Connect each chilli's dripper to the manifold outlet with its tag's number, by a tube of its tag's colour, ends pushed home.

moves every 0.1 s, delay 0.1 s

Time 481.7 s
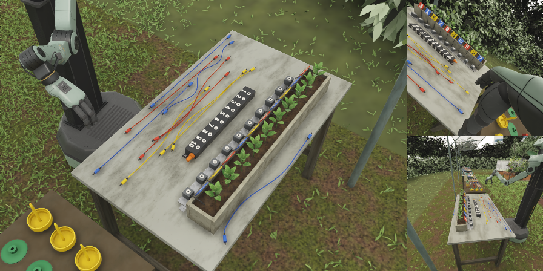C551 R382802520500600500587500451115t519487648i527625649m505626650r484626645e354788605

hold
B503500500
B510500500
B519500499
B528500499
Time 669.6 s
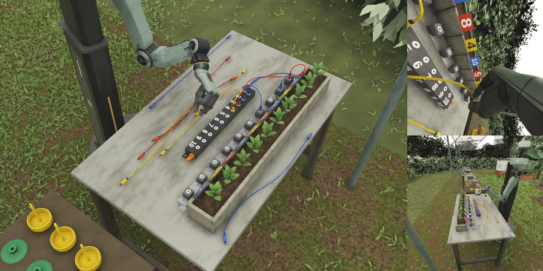C551 R499825550454574451570495428000t520544648i522570650m509554576r487552568e441828636

R543483529508520483500
R542483529506519481500
R541483530506518479500
R541483531506517477500
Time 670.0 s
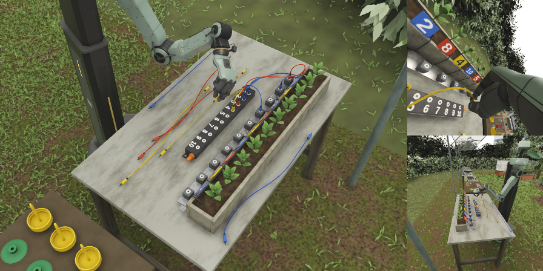C551 R518818564467590471543487411000t520545648i522571650m509554576r487552568e458821634

R540484531505517475500
R539484530504517473500
R539486530505516472500
R536493522505516473500
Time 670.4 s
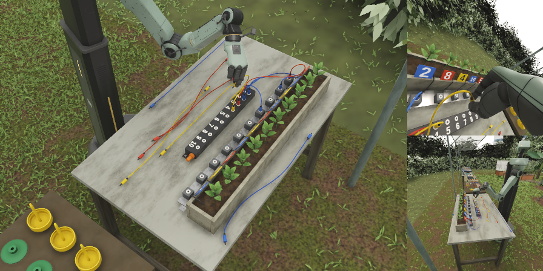C551 R540812579504598483508483402000t520545648i522571650m509554576r487552568e467816637

R528508500506519478500
R516523479507522482500
R499530464505523483500
R487533458502523484500
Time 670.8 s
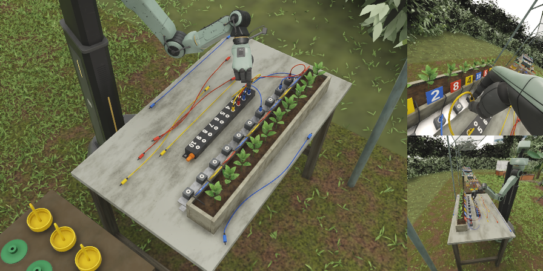C551 R546822569526595485471493404000t520545648i522571650m509554576r487552568e468815634

R482534457500523485500
R483534459497523486500
R485535461495523488500
R487535465494522490500
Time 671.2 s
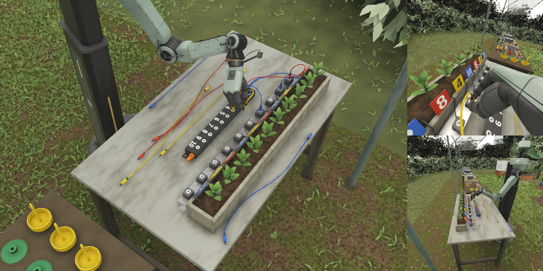C551 R540835553536589473443498418000t519545648i522571650m509554576r487552568e461818630

R489533471494518493500
R492530480495513495500
R495527489
R498521496
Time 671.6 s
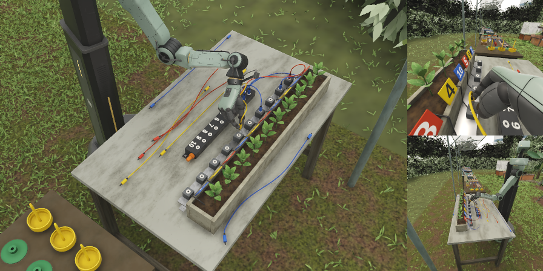C551 R537848543537584460428499431000t519545648i522571650m509554576r487552568e460818629

R499510499
Rt502510497i501491497
Rt502506498i501494498
Rt501504499i500496499
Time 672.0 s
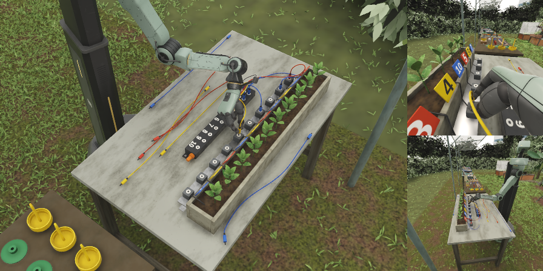C551 R536851543537584460428499431000t520545648i521571650m509554576r487552568e460819629

R499500500501501500500t501505499m500499501r500499501
R499501500502501498500
R499502500504500497500
R499503500504500497500
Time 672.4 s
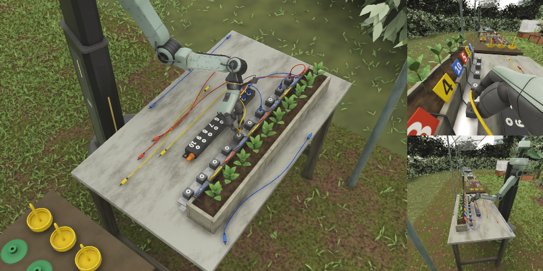C551 R536852543539584463427503431000t520545648i521572650m509553577r487551569e459819629

R499503500503500497500
R499504500
R499504500501500500500
R500504501
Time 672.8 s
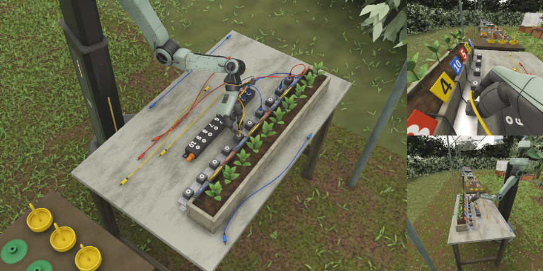C551 R536853543541584465427506432000t520545648i521572650m509553577r487551569e458819628

R500504501
Rt501506498i501493498
Rt501507498i501492498
Rt501509497i502490497r500501499
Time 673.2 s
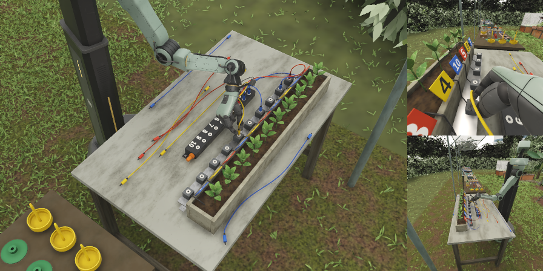C551 R536854543541584465427507432000t520545648i521572650m509553577r487551569e458819628

Rt501510497i502489497m500501499
R500503500t501514495i502485495
R500505500t501517494i502482494
R500506500i503482494
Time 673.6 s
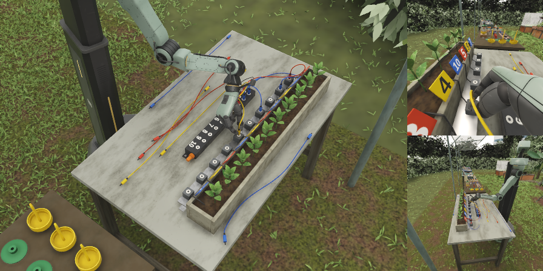C551 R536854543541584465427506432000t520546648i521571650m509554576r487552568e458819628

R500507501t501517494
R500507501
hold
hold
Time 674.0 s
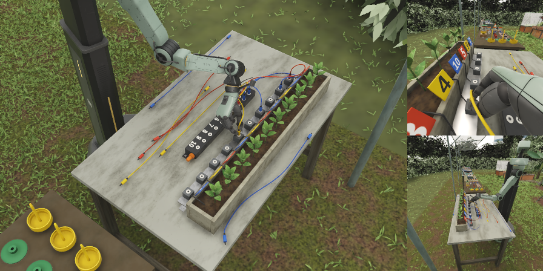C551 R536855543541584464427506432000t520546648i522570650m509554576r487552568e458819628

R501505500
hold
R501504500
R501501500
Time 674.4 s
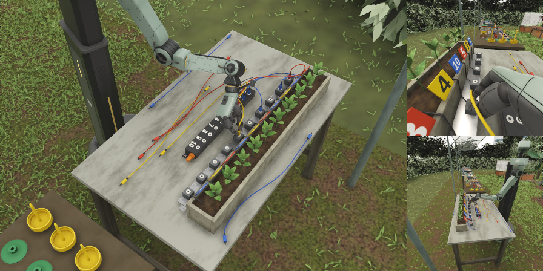C551 R536855543541584464427506432000t520546648i522570650m509554576r487552568e458819628

R501499500t501511496i501489496
Rt500502499i500498499
Rt500499500i500501500
hold
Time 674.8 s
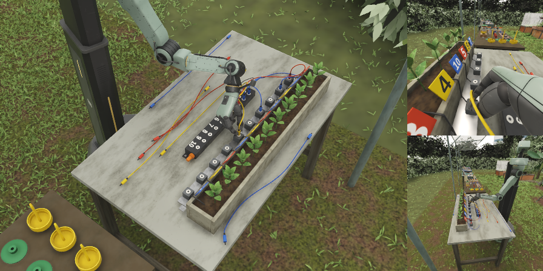C551 R536855543540584465427506432000t520544648i522572650m509554576r487552568e458819628

Rt500499500
Rt501499500i500501500
Rt501498500
Rt501498500i500502500
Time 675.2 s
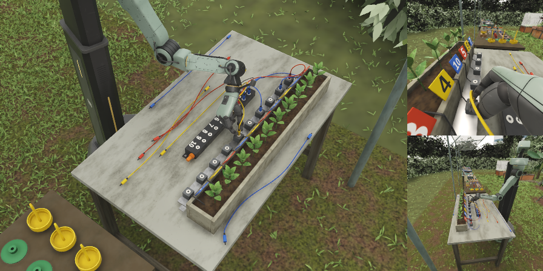C551 R536855543540584465427506432002t520543648i522573650m509554576r487552568e458819628

R500498500i500501500
R501493499499500502500m500500501r500500501
R502490498499500505500t500498500i500499500m500499506r500498505
R502489499499500505500t499498501m500497506r500497508
R502490499499500504500i499499500m499499509r500497508
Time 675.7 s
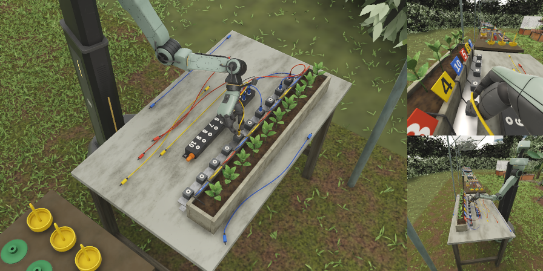C551 R536852543537586464427502432004t520541648i522574650m509553579r487551571e461817627

Rr500499506
Rt499499500m499501506r500500504
Rm500500503
Rt500504500i501496500m500500503r500500502
